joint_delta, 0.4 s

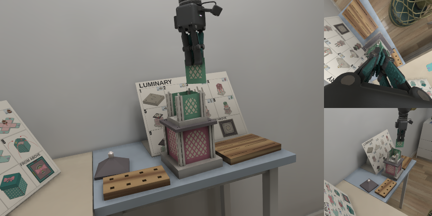R joints 142 21 62 101 136 80 29, 626 33 333, 0 0 -100, -57 82 0, 1. Torso joints 496. Camera 30 365 335, 92 -33 -20, -36 -93 -10

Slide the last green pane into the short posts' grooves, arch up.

R516450473464536478654499
